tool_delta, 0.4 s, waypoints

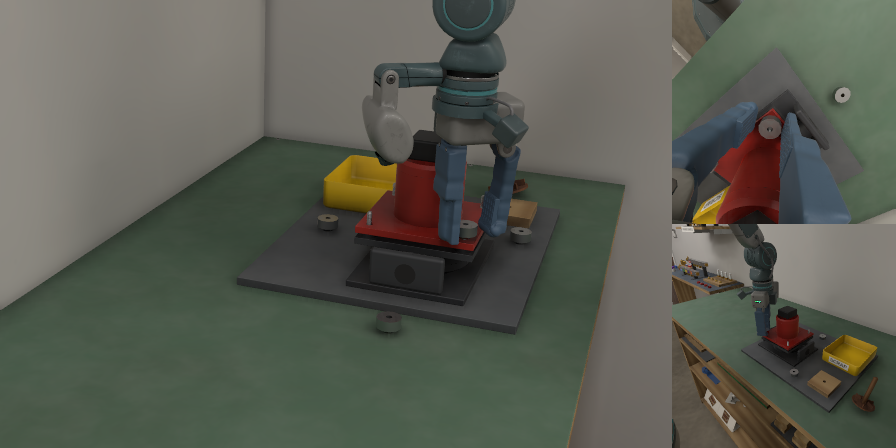R 146 400 1035, 0 100 0, -96 0 -29, 34. Camera 488, 1 36 93, 100 -4 0

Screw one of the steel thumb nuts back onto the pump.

R509491500500500402500
